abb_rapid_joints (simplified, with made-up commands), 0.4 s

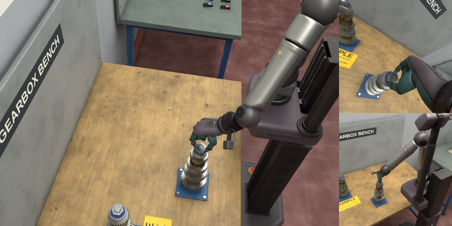R joints -86 18 -24 125 -49 39 116, 313 275 271, 0 0 -100, 97 -23 0, 16, tips 16 25 124, 15 66 125, 6 45 63, -10 43 56, -22 42 51. Torso joints 805. Base. Camera 389 967 1236, 4 -65 -76, -99 -14 6
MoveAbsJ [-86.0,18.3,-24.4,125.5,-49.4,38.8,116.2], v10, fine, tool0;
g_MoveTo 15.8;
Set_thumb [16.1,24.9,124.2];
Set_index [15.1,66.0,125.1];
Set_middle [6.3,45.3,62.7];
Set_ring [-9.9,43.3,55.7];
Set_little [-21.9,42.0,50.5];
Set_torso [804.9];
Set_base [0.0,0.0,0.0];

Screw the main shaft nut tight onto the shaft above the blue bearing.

MoveAbsJ [-85.5,23.4,-23.4,118.1,-36.9,51.0,122.8], v80, fine, tool0;
g_MoveTo 0.7;
Set_thumb [18.2,45.0,118.9];
Set_index [18.4,47.2,119.0];
Set_middle [6.3,44.6,62.3];
Set_ring [-10.0,43.5,55.6];
Set_little [-21.6,42.0,50.5];
